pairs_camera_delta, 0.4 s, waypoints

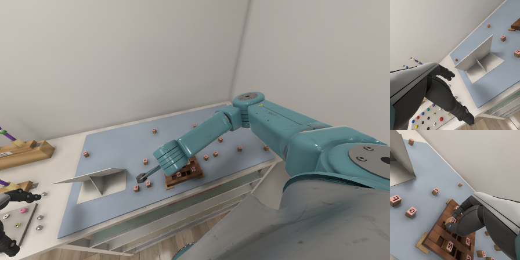R -109 141 533, 0 71 70, -35 -66 67, 4, tips 15 34 124, 16 62 125, 7 44 63. L -421 225 329, 0 71 70, 40 65 -65, 96, tips 15 12 123, 21 -106 124, 4 -106 125. Base. Head -35 45. Camera 552, 0 -71 -71

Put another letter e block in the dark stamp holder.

R: position x=+2 y=+11 z=+10 rotation rx=+0.0 ry=+0.0 rz=+0.1 grip=-4 thumb thumb_x=+1 thumb_y=+15 thumb_z=-5 index index_x=+2 index_y=-13 index_z=-5 middle middle_x=+0 middle_y=+0 middle_z=+0 | L: rotation rx=+0.0 ry=-0.5 rz=-0.4 | base forward=+0 left=+0 turn_left=+0.0 | head pan=+0.1 tilt=+0.0
